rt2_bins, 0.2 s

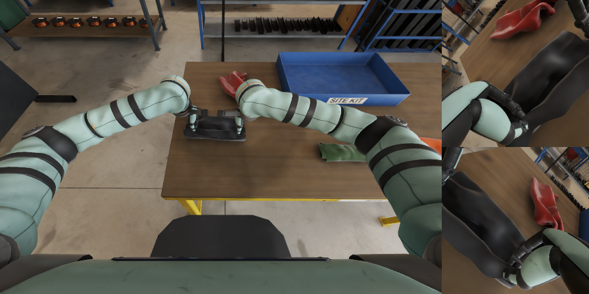R 464 -63 67, -26 6 -96, 96 -7 -26, 1, tips 13 32 104, 17 45 105, 4 45 105. L 475 98 68, -26 -1 -96, -96 8 26, 0, tips 13 -32 103, 18 -44 104, 4 -44 104. Base. Head 0 55. Camera 100 0 556, 52 0 -86, 0 -100 0

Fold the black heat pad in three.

0 138 127 128 128 141 128 255 128 128 128 128 128 128 128 128 128 138 128 127 130 141 126 255 128 128 128 128 128 128 128 128 128 128 128 128 128 128
